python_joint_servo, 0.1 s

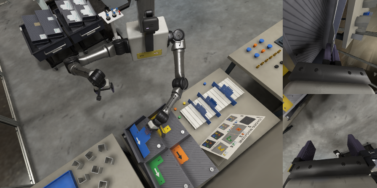R joints 113 68 -86 113 108 -109 49, 419 -361 451, 0 0 -100, 0 -100 0, 94. L joints 58 -2 -51 56 62 -50 50, 688 -130 191, 38 -71 -59, 4 -63 78, 1. Torso joints 262. Base. Camera 962 -119 1385, -45 0 -89, 15 98 -8
right.servo_j([1.971, 1.183, -1.508, 1.973, 1.892, -1.904, 0.850])
right.gripper.move(0.094)
left.servo_j([1.019, -0.037, -0.885, 0.982, 1.075, -0.866, 0.866])
left.gripper.move(0.001)
torso.move(0.262)
base.move(0.000, 0.000, 0.000)

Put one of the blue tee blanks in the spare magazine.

right.servo_j([1.970, 1.183, -1.508, 1.972, 1.892, -1.903, 0.850])
left.servo_j([1.011, -0.054, -0.877, 0.934, 1.096, -0.831, 0.809])
left.gripper.move(0.000)
